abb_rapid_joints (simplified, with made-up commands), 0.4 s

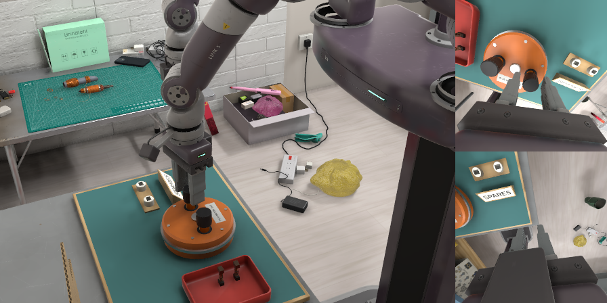R joints 13 27 35 102 0 16 -12, 390 -263 152, 0 0 -100, 0 -100 0, 26. L joints -31 52 28 66 0 33 -135, 460 -55 98, 0 0 -100, 24 -97 0, 42. Torso joints 818. Base. Camera 717 758 755, -32 -77 -56, -92 39 -1
T_ROB_R: MoveAbsJ [12.5,27.1,34.5,102.2,-0.4,16.1,-12.2], v10, fine, tool0;
T_ROB_R: g_MoveTo 25.8;
T_ROB_L: MoveAbsJ [-31.5,52.3,28.4,65.9,-0.2,33.2,-134.6], v10, fine, tool0;
T_ROB_L: g_MoveTo 41.8;
Set_torso [817.8];
Set_base [0.0,0.0,0.0];

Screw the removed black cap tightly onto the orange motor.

T_ROB_L: MoveAbsJ [-31.5,52.1,28.5,66.2,0.0,32.9,-78.1], v10, fine, tool0;
Set_base [0.1,0.0,0.0];
